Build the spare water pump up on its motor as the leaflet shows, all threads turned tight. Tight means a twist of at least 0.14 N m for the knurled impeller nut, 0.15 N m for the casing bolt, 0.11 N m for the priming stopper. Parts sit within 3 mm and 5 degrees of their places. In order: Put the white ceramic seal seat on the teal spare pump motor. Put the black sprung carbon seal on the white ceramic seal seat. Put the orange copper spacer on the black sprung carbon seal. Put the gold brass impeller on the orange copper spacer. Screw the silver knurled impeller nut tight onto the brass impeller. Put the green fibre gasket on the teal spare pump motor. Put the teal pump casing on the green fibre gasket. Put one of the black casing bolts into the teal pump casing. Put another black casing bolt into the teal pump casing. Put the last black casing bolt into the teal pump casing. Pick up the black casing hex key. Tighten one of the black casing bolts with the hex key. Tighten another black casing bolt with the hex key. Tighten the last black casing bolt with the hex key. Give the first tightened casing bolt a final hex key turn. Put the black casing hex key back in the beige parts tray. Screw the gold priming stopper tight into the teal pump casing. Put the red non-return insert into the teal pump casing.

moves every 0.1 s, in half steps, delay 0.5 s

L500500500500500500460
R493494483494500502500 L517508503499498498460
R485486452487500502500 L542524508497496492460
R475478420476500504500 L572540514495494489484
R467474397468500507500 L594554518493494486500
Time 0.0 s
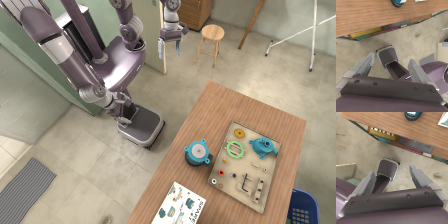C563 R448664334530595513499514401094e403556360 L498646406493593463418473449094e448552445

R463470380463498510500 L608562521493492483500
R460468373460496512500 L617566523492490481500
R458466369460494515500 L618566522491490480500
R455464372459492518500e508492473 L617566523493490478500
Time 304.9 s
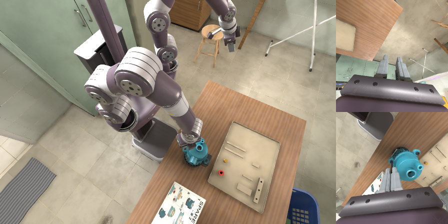C563 R517683298500600500586500550005e481566310 L582649422542590509513484598024e503554405

R497500499499378498500
R498498497498378501500e505498497
R498498497498382501500
R499498498500380500500
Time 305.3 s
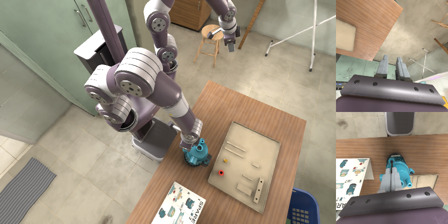C563 R517683298500600500518500598005e481566310 L582649422542590509513484598024e503554405

R500500500499378498500
R500498500499378498500
R500498500500380500500
R500498500500388500500
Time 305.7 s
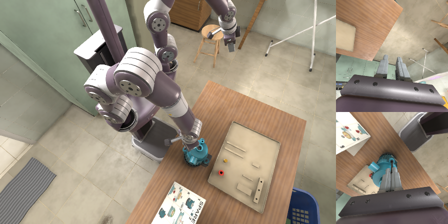C563 R517683297500600500436500577005e482566310 L582648422542590509513484598024e504554405

R499500498500428500500
hold
R497498499502494499500
hold
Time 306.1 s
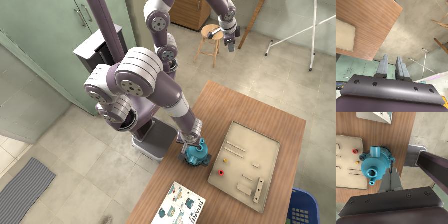C563 R517683297500600500400500500005e482566310 L582649422542590509513484598024e504554405

hold
R497504499
R497510499
R497512499
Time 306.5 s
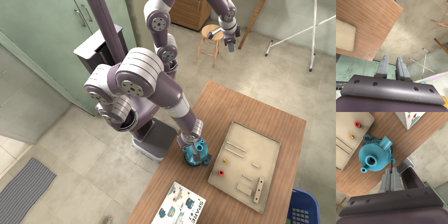C563 R517683297500600500409500458005e482566309 L582649422542590509513484598024e504554405

R497510499
R497510499
R497508499499508498500
R497504499500550500500
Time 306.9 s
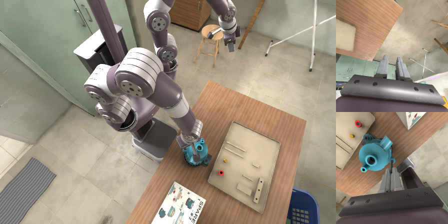C563 R517684297500600500409500458005e483567309 L582649422542590509513484598024e504554405

R497502499500594500500
R497502499500616500500
R497502499500624500500
R498502501501624502500
